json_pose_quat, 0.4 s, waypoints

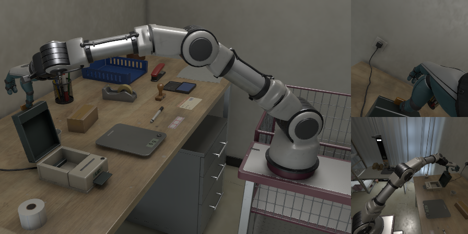R 635 -888 1125, -8 -35 -93, -19 -91 36, 61, tips 15 10 125, 24 85 125, 6 85 125, -10 40 66. Camera 1393 -60 1579, -82 -35 -45, -39 92 1
{"arm": {"position": [0.635, -0.888, 1.125], "rotation": [0.180, 0.978, -0.102, -0.022], "gripper": 0.061, "thumb": [0.015, 0.010, 0.125], "index": [0.024, 0.085, 0.125], "middle": [0.006, 0.085, 0.125], "ring": [-0.010, 0.040, 0.066]}}

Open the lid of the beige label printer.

{"arm": {"position": [0.636, -0.880, 1.131], "rotation": [0.180, 0.978, -0.108, -0.014], "gripper": 0.078, "thumb": [0.015, -0.003, 0.124], "index": [0.024, 0.096, 0.125], "middle": [0.006, 0.097, 0.125], "ring": [-0.010, 0.041, 0.066]}}
